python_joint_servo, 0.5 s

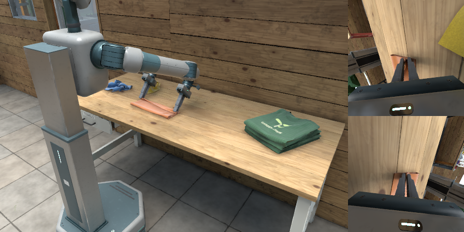R joints 70 25 -98 58 107 -103 -57, 537 -240 827, -70 0 -71, -71 0 70, 6. L joints 71 5 -104 37 114 -103 -58, 572 95 826, -69 0 -72, 72 0 -69, 13. Torso joints 785. Base. Camera -758 -1207 1648, 70 53 -47, 59 -81 -3
right.servo_j([1.214, 0.439, -1.713, 1.011, 1.871, -1.799, -0.989])
right.gripper.move(0.006)
left.servo_j([1.240, 0.084, -1.807, 0.646, 1.989, -1.794, -1.009])
left.gripper.move(0.013)
torso.move(0.785)
base.move(0.000, 0.000, 0.000)

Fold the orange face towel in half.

right.servo_j([1.226, 0.442, -1.733, 1.025, 1.880, -1.787, -0.986])
right.gripper.move(0.021)
left.servo_j([1.240, 0.080, -1.808, 0.638, 1.988, -1.801, -1.010])
left.gripper.move(0.017)
